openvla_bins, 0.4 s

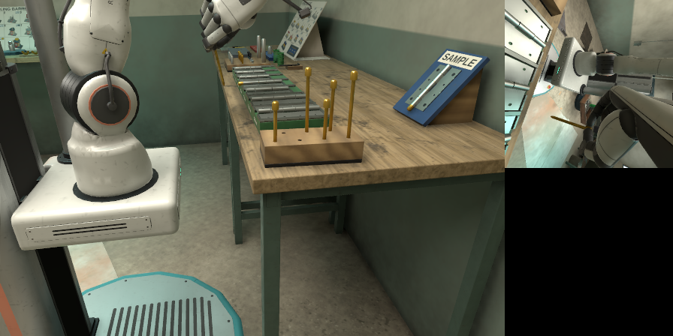R -105 -321 955, -55 37 75, -57 48 -66, 0, tips 25 52 155, 26 79 156, 9 63 91, -15 60 81, -31 59 74. Base. Camera 1118, -2 -90 -43

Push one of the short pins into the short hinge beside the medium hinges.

165 132 86 137 183 158 1 128 128 128 128 128 128 128 128 128 128 128 128 128 128 128 128 128 128
